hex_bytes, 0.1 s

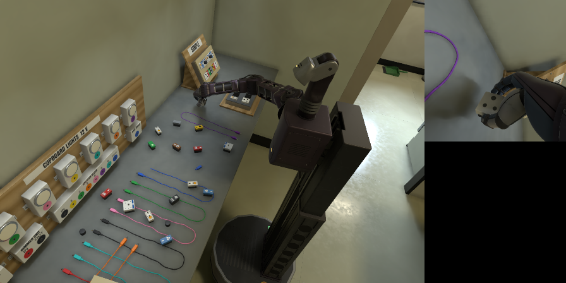R 30 960 1331, 35 86 37, -74 0 68, 40, tips 13 13 104, 19 65 105, 5 65 105, -9 35 48, -18 35 43. Base. Camera 1026, 7 70 71, 99 -10 0

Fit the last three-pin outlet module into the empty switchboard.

7DB7AE7FF80CA157FAB1C800800800800800800800800800800800800800800800800800800
